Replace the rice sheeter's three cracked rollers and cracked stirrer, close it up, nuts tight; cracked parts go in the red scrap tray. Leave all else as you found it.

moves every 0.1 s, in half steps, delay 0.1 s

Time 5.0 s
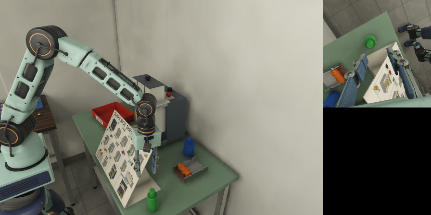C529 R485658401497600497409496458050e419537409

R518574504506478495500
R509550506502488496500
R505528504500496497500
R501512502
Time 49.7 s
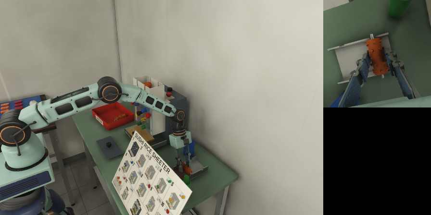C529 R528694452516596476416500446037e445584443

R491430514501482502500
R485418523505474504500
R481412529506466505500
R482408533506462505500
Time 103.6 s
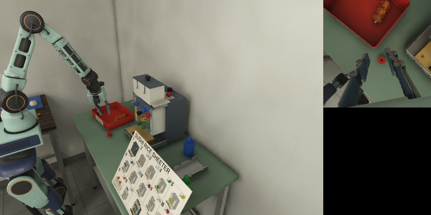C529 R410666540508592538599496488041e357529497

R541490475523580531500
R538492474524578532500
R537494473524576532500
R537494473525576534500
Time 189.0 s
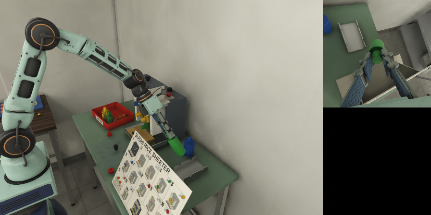C529 R503634442557580480545449426023e403527419

R440474554467460482500
R436480554465460483500
R429488555467460485500
R424496556468460484500
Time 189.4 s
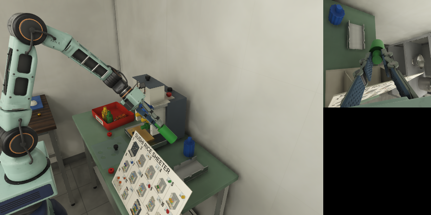C529 R492630452571568480554430453023e395525420

R420506554468460484500
R418516550469462485500
R417524549471462484500
R417532546473462483500
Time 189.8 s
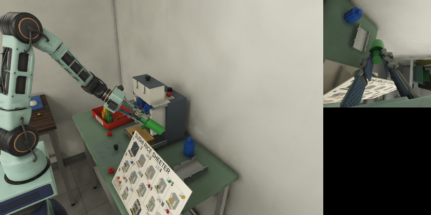C529 R472633465585553491552415492023e388525425

R419540545474462482500
R423546544476462481500
R426552544476462481500
R431556545476464478500
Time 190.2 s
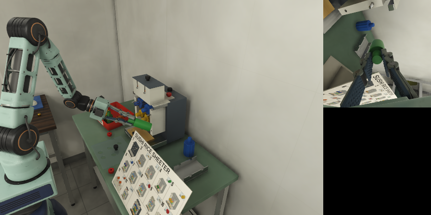C529 R455642475592539508537410522023e385532441

R437560546478464477500
R443564547478466477500
R449566549478466474500
R454570556479466471500
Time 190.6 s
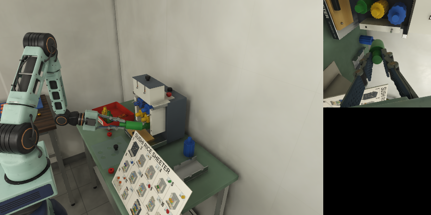C529 R443654484593527525515410541023e381545458

R459572560479468471500
R463574562479470468500
R471574566479472468500
R477570567480476470500
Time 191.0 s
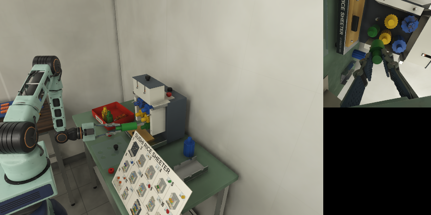C529 R434672499589508545479420556023e369579480

R491556559485480476500
R503542548488486484500
R511522532493492490500
R513508518
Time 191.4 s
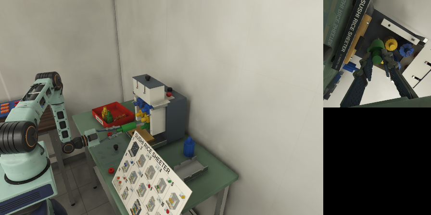C529 R433681509584501554463429559023e365593483

hold
hold
R502498499
hold
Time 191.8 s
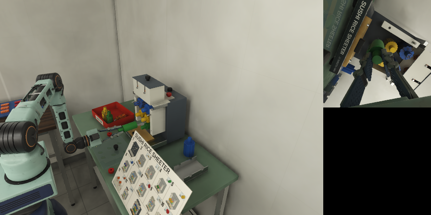C529 R434682511584500554462429560023e365595483

hold
hold
R504498502
R510498507500500500500
R517498513
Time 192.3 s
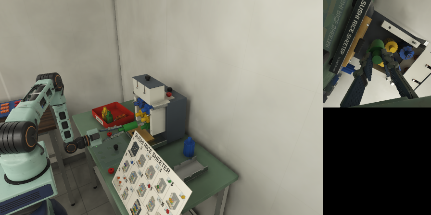C529 R436681511584501554462429560023e366594483

R523496515498500501500
R530496520
R535498521
R533500521
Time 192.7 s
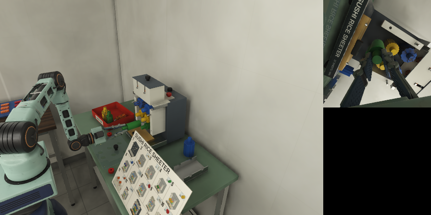C529 R441681515584501554462430560023e368593483

R527500517
R519498513
R513500508
hold
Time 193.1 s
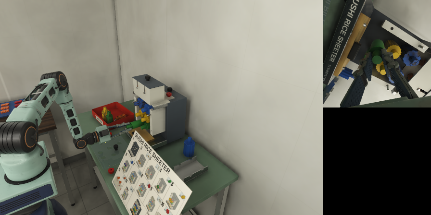C529 R446681518584502554462430560023e371593484

hold
hold
R509498506
R521498515
R534500522e523502501
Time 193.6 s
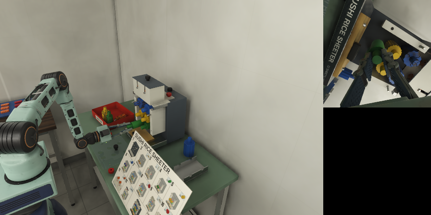C529 R447681519584502554462430560023e372594484

R542500526e530502500
R546500529
R544500527
R537498523
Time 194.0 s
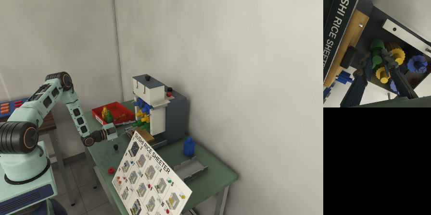C529 R457681525584501554462430560023e378595484

R526498518
R515498511
R509500506
hold
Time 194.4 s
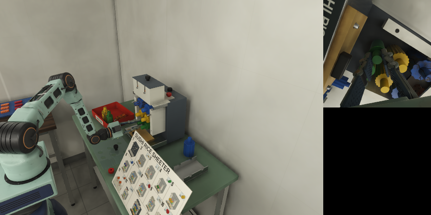C529 R462681528584502554462430560023e380595484

hold
R501500502
hold
hold
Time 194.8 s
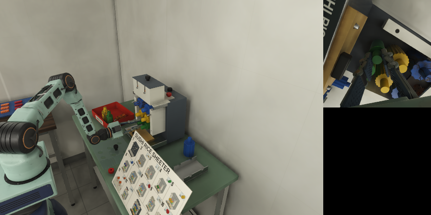C529 R462681528584501554462430560023e380596484

hold
R500500500
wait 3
R500500500500500500514
hold
hold
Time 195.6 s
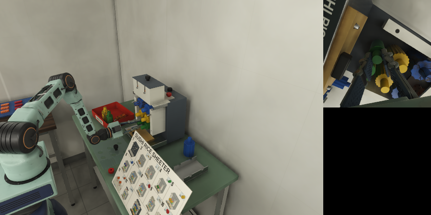C529 R462681528584501554462430560031e380595484

hold
hold
R498500497
R494498495
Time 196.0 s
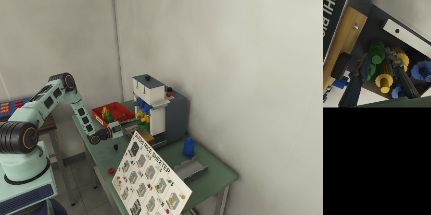C529 R462681528584501554462430560037e379595484

R481496487501500502500
R465494479504502502500
R455486476508508504500
R454474481515514507500
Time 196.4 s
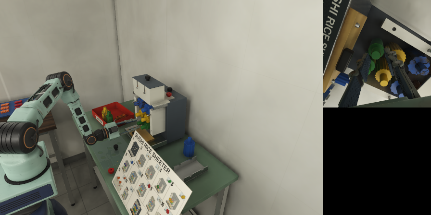C529 R455679524585501552465427559037e376593483

R459464488525520511500
R465456493536526516500
R472454498545526517500e503464490
R476458501549526516500
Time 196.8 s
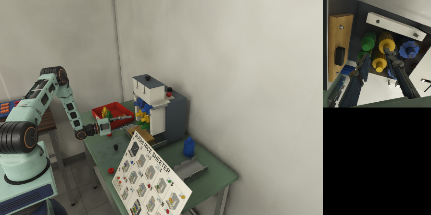C529 R448672523592500540480414547037e373586482

R482464499555524514500
R483468497559520513500
R485476496561516512500
R489478498563514511500
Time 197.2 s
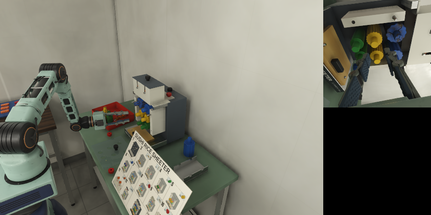C529 R443664522598498522497400503037e374581480

R492482499567512510500
R493486498569512509500e510500500
R493488498569510509500e511504502
R496490498569508506500
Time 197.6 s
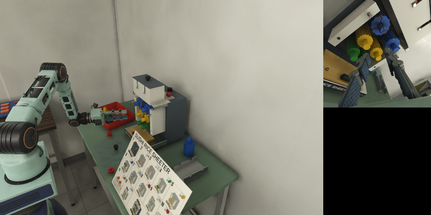C529 R442660522599497513502409460037e375581480

R499492498571506505500
R500494500571506505500
R500492500571504505500
R502494499572504504500
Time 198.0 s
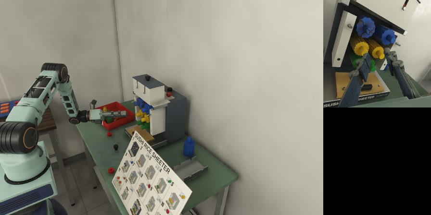C529 R441658521600496506503447415037e376581481

R503494500574504503500e510502500
R504496502572502504500
R505494504574502503500
R505492504573502501500
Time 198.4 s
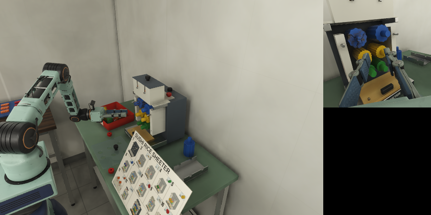C529 R442657522600497502502500400037e378581480

R505492504574502500500
R508492504574502500500
R509490506574504500500e514500499
R508490507574504500500
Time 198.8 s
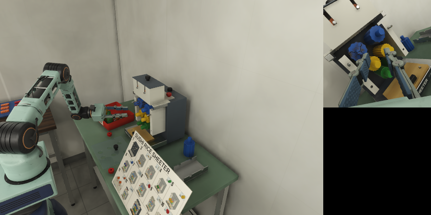C529 R443656522600497499501546411037e378581480

R509488508573502498500
R510486510575502497500
R511484512575504497500
R511482515572506497500
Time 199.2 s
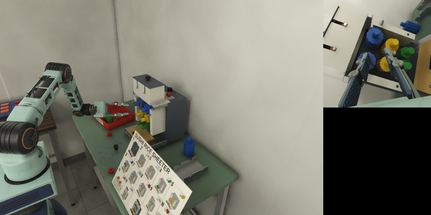C529 R445653524600497495500587450037e380581480

R515482517565506497500
R521482522556504499500
R531486525540504498500
R537492527523502498500e521516502
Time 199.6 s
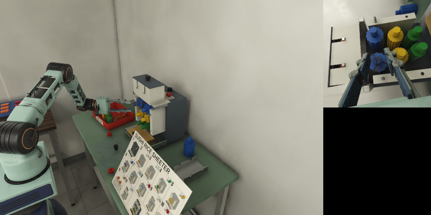C529 R449649529599499490500600493037e382581480

R535500524510500500500e521516502
R530500520e514512502
R519498513e507508502
R513500508500500500463e506506501
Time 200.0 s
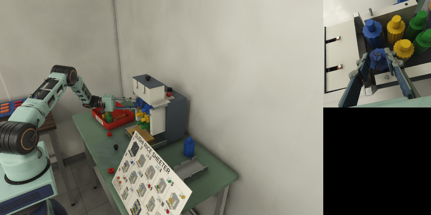C529 R456648533599499489501600501037e386585481

Re504502499
hold
hold
hold
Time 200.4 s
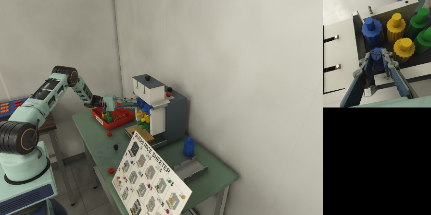C529 R457648534599500489501600501023e387585481

hold
hold
hold
R492500496
R482500489
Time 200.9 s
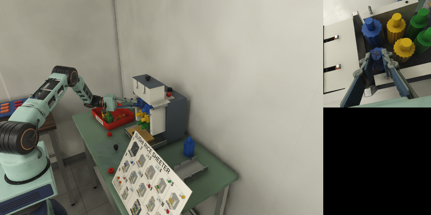C529 R457648534599499489501600501023e386585481

R465498479
R450498469
R440498462
R438500459
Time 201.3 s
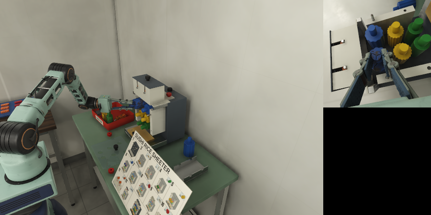C529 R447648527599500489500600501023e382580480

R435498458
R434498461498500501500
R438492469495498504500e457470489
R437484479490496507500e457464485
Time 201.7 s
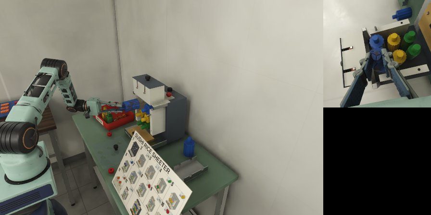C529 R435649520600501490499600499023e377576479

R436476500482490513500
R438472521473484520500
R440472539468480524500
R439478552465476523500
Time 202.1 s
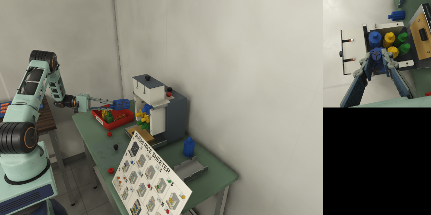C529 R419643523599516500485597479023e370563472

R440486564465474520500
R440492571464472519500
R437498580463470520500
R439502582463468517500
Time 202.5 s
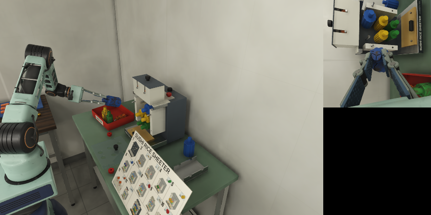C529 R406641538593534513477583449023e369559470

R441504585463466514500
R441504588462462513500e502520513
R441504588462460513500
R445506585463460510500
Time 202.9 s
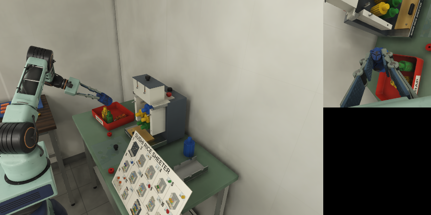C529 R395642554585548522483564425023e369562471

R447508583466458508500
R449510579465456506500
R454512576466452505500
R462514573468450504500
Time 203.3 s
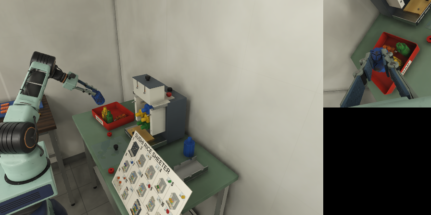C529 R382644574571562533510537408023e368571476

R471518568468448501500
R480524564470448500500
R494534559472446498500
R503542555473444497500
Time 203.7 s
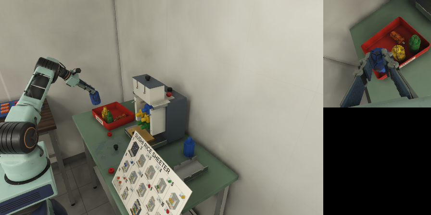C529 R378650588556572541545515412023e370579480

R514552549476446495500
R521562542481450494500
R520574530488462497500
R516582518492476499500e525550511
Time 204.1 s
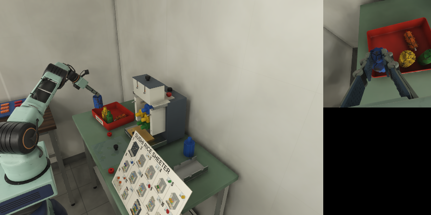C529 R381663597543577547573501432023e376587482

R509582508496488498500
R504576502
R499554498
R500536497
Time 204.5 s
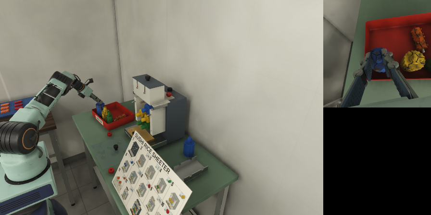C529 R382677598541578548577499436023e377595484

R502518499
R500508497
R499504498
hold
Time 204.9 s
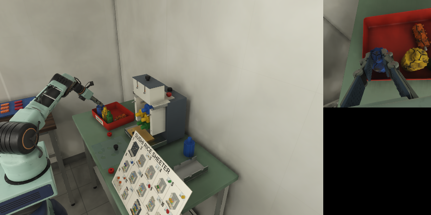C529 R382681598541577548577500436023e377598484

hold
R500500500
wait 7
R500500500500500500521
hold
hold
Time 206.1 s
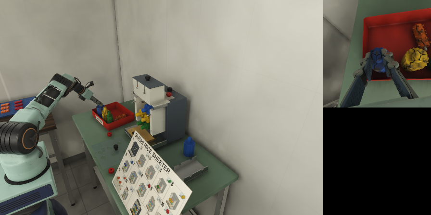C529 R382681598541577548577500436025e377598484

hold
hold
hold
R500498500
R499492498
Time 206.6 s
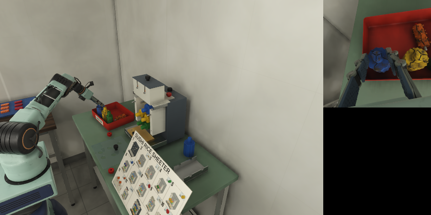C529 R382681598541577548577500436044e377598484

R496482495
R494464485497498500500
R492452472496496498506
R489450448495494496500
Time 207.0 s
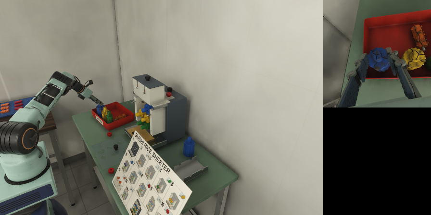C529 R381675596541578548577499436044e379590483

R491456427492490493500
R492460412488486491500
R494464400486484491500
R498466400483484490500e529420454
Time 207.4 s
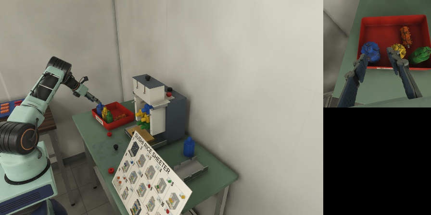C529 R379666579541578547582491444050e384568474

R501466400481486491500
R507466401480486493500
R513466403478484494500
R523466406478486494500
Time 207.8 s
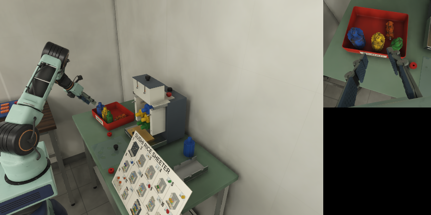C529 R380658558541581542587479456050e390552463

R531466408476488495500
R542468412476490498500
R552472415476494501500
R560478419477498502500
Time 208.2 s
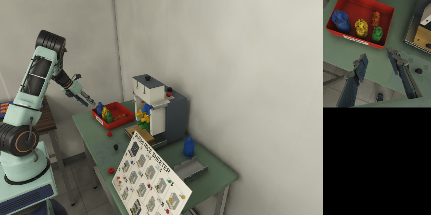C529 R386652540540585534590472467050e394543453

R565482423481502504500e536470444
R568486428484504505500
R571490428485506506500
R570494429489510508500
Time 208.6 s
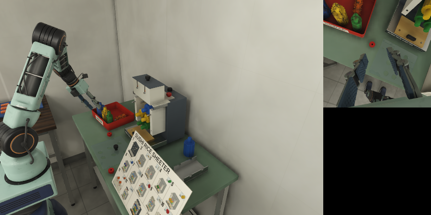C529 R402648521537590521591469470050e402534437

R574496428490512507500
R577500429492512506500
R576504432495512506500
R576504432498514507500
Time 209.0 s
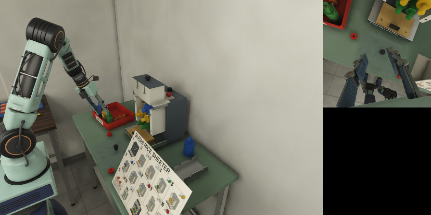C529 R418647506534593513590473465050e405530425

R576504432499516506500
R577506436501514504500
R581510438501514504500
R583512441501516504500
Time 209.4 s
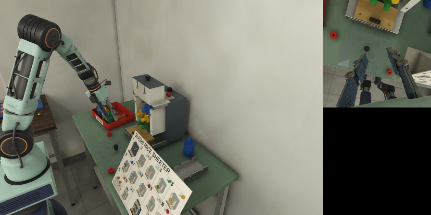C529 R435649491530595510587477456050e407528415

R586512445502516503500
R589512449505516504500
R591512455507516502500
R593514461507516500500
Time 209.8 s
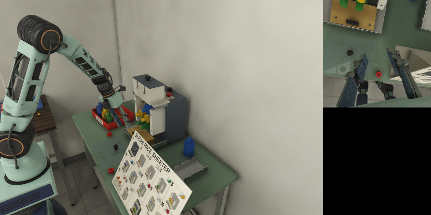C529 R454651480528596509581481445050e412529409

R594518469507516500500
R597516476509516498500
R600518481509516498500
R600518491510514497500
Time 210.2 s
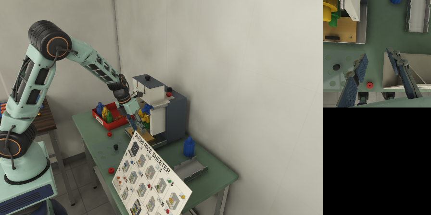C529 R474655473529595511574485435050e422533406

R602520500510514497500
R603520509512514496500
R603520516512512496500
R603520522512512496500
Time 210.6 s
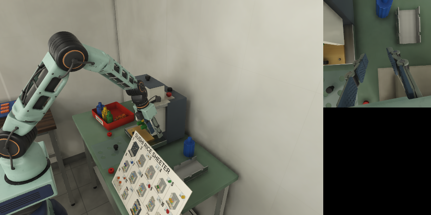C529 R496659474531594516567490426050e434543406

R600520528512512496500
R599518537512512493500
R595518542511510492500
R593518549511510492500
